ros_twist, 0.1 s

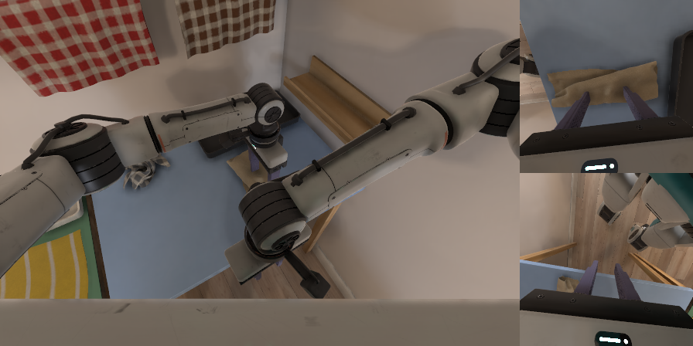R 248 -14 72, 0 0 -100, -53 85 0, 40. L 492 -8 27, 0 0 -100, 86 51 0, 80. Base. Head 0 56. Camera 141 0 573, 56 0 -83, 0 -100 0

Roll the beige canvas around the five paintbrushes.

right_twist: {linear: {x: 0.000, y: 0.000, z: 0.000}, angular: {x: 0.00, y: 0.00, z: 0.00}}
right_gripper: {position: 0.040}
left_twist: {linear: {x: 0.013, y: -0.017, z: -0.012}, angular: {x: 0.00, y: -0.03, z: 0.00}}
left_gripper: {position: 0.080}
cmd_vel: {linear: {x: 0.000, y: 0.000}, angular: {z: 0.00}}
head: {pan: 0.00, tilt: 0.00}
